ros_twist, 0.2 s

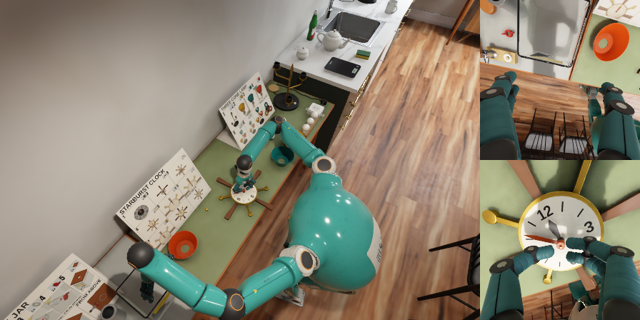R 443 -96 47, 0 1 -100, -55 -83 -1, 15, tips 0 -17 130, 12 16 130, -12 16 131. L 519 480 291, 0 0 -100, 0 -100 0, 126, tips 0 75 145, 12 -74 147, -12 -74 147. Base. Camera 163 603 1298, 24 -56 -80, -92 -39 0

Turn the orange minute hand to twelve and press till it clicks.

right_twist: {linear: {x: -0.025, y: 0.010, z: -0.004}, angular: {x: 0.00, y: 0.00, z: 0.00}}
right_gripper: {position: 0.006}
right_thumb: {thumb_x: 0.000, thumb_y: 0.024, thumb_z: 0.000}
right_index: {index_x: 0.000, index_y: -0.021, index_z: 0.005}
right_middle: {middle_x: 0.000, middle_y: -0.026, middle_z: 0.000}
left_twist: {linear: {x: 0.000, y: 0.000, z: 0.000}, angular: {x: 0.00, y: 0.00, z: 0.00}}
left_gripper: {position: 0.126}
left_thumb: {thumb_x: 0.000, thumb_y: 0.000, thumb_z: 0.000}
left_index: {index_x: 0.000, index_y: 0.000, index_z: 0.000}
left_middle: {middle_x: 0.000, middle_y: 0.000, middle_z: 0.000}
cmd_vel: {linear: {x: 0.000, y: 0.000}, angular: {z: 0.00}}
